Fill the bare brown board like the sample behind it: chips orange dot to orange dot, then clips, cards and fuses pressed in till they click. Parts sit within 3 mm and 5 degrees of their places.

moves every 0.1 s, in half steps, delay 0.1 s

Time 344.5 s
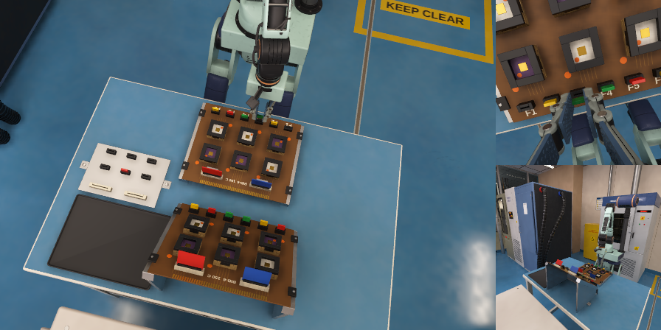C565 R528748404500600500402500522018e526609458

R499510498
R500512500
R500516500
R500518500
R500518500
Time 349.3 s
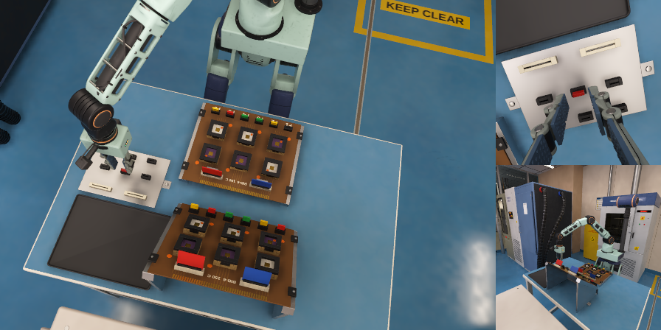C565 R433751361500600500402500522033e485640420

R501530502
R500522500
R500516500
R500510500
R500504500
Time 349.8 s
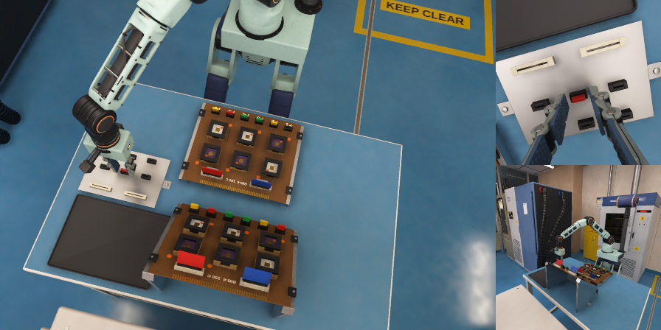C565 R434757362500600500402500522033e484643419

hold
R500500500500500500476
hold
hold
hold
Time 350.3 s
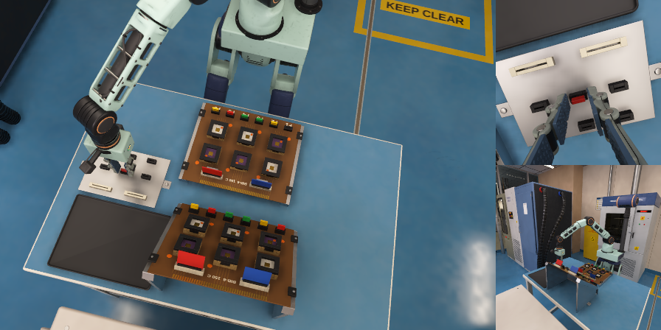C565 R434757362500600500402500522024e484643419

hold
hold
hold
hold
R500486500
R507470501
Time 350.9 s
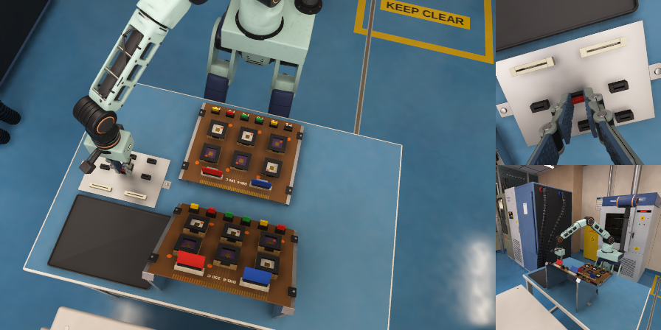C565 R434757362500600500402500522018e484643419

R530456509
R560452519
R591460527
R616474535
R626486539
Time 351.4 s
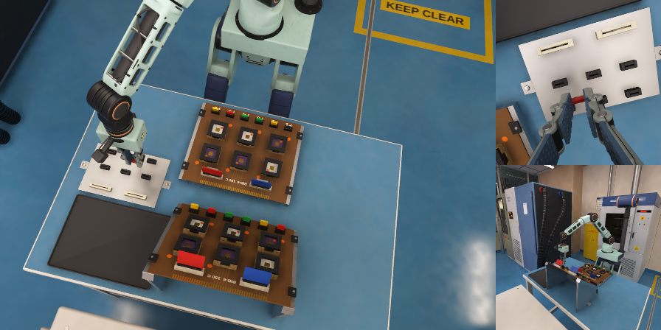C565 R445747365499600499402500522018e493632425

R629490540
R629492540
R629494540
R629494540
R629492540
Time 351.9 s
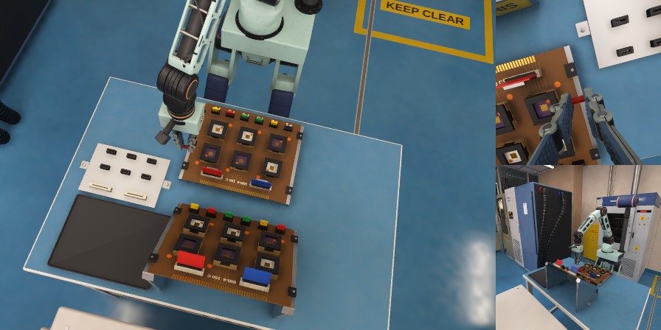C565 R480744376499600499402499522018e511618437

R627492541
R629492540
R631492539
R629494540
R629496540501500497500
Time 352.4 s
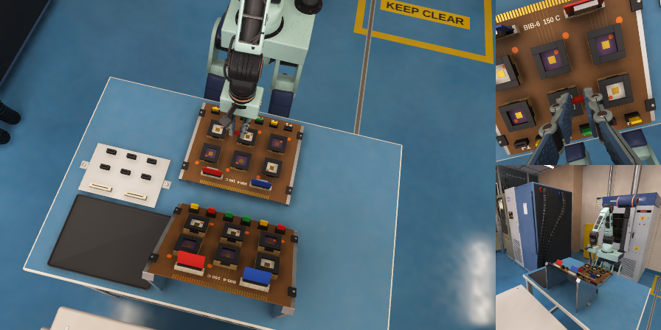C565 R515742388499600499403499522018e524611450

R626500539
R613512534
R594524529
R561532518
R529530508
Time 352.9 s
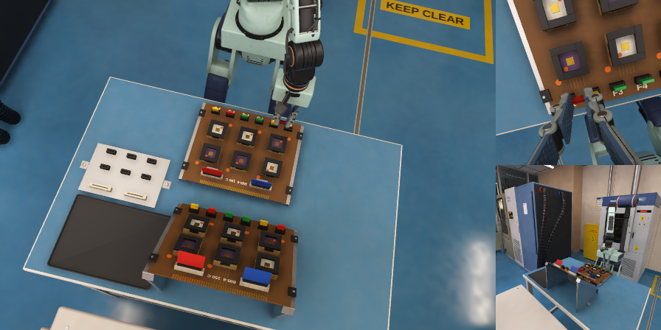C565 R546744398499600500403499522018e531609455

R509518501
hold
hold
R499504498
R501508497
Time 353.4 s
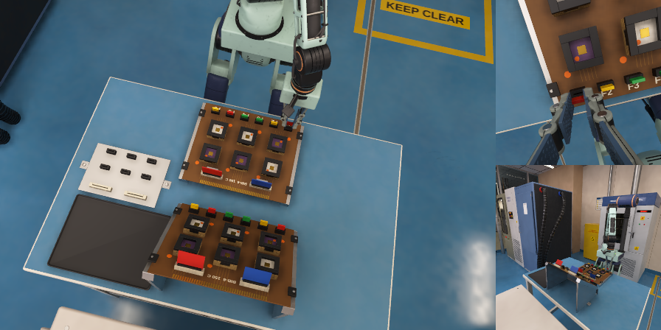C565 R550748399500600500403500522018e532610452

R502512499
R500512500
R500516500
R500518500
R500520500
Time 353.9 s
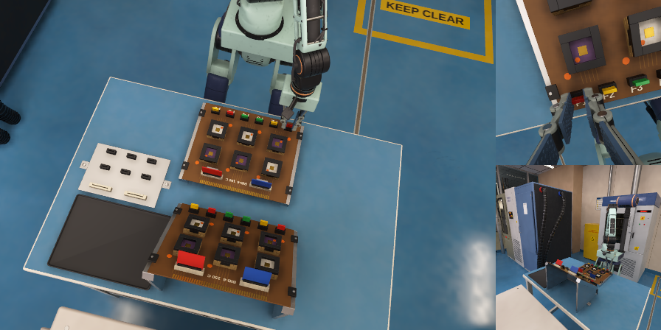C565 R550751399500600500403500522018e533611449

R500520500
hold
R500512500
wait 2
R500506500
R500502500
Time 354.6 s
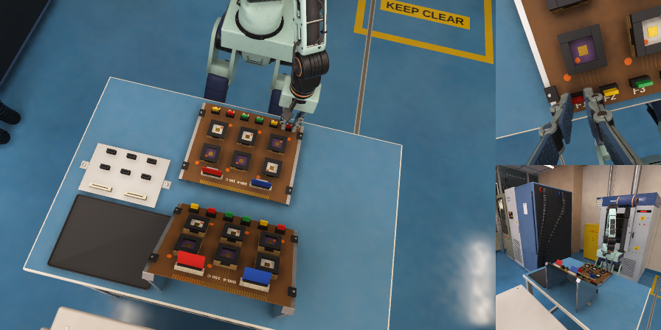C565 R550753399500600500403500522018e533612448

R500498500
R500496500
hold
hold
R500496500500500500515
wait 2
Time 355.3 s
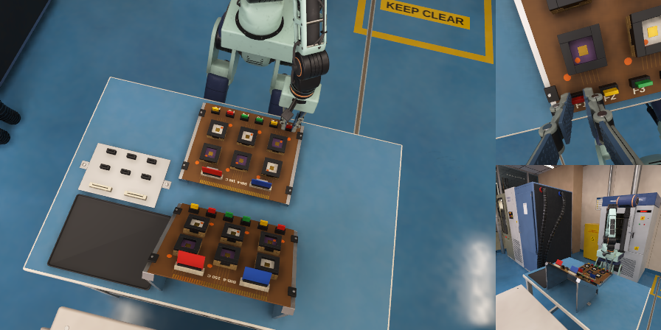C565 R550753399500600500403500522018e533612448

R500500500
hold
hold
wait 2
R500496500
R500484500
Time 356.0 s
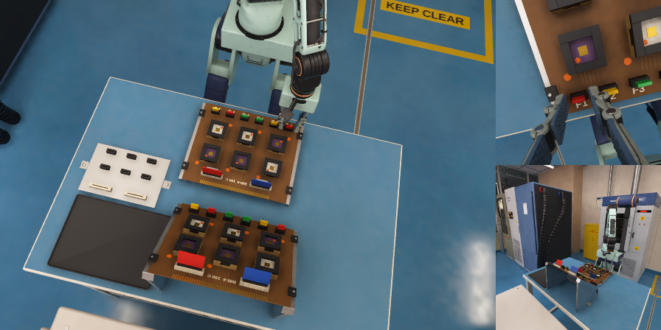C565 R550752399500600500403500522033e533612448

R494470500
R484462498
R466450497
R446434494
R430422494500500500540
